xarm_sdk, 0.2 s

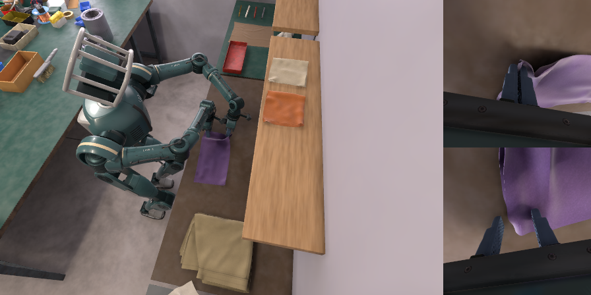R 394 174 796, 1 -5 -100, 0 -100 5, 43. L 504 167 810, -15 -24 -96, 0 -97 24, 2. Base. Camera 598 -609 1929, -9 52 -85, 99 17 0
right.set_servo_cartesian([394.0, 173.9, 795.8, 177.2, -0.6, -0.2])
right.set_gripper_position(331)
left.set_servo_cartesian([503.9, 167.4, 809.9, 165.7, 8.4, -2.1])
left.set_gripper_position(16)
base.move(0.0, 0.0, 0.0)

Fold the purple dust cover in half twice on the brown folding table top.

right.set_servo_cartesian([394.0, 173.9, 793.8, 177.2, -0.6, -0.3])
right.set_gripper_position(326)
left.set_servo_cartesian([503.9, 167.5, 810.0, 165.7, 8.5, -2.1])
left.set_gripper_position(0)
base.move(0.1, 0.0, 0.0)
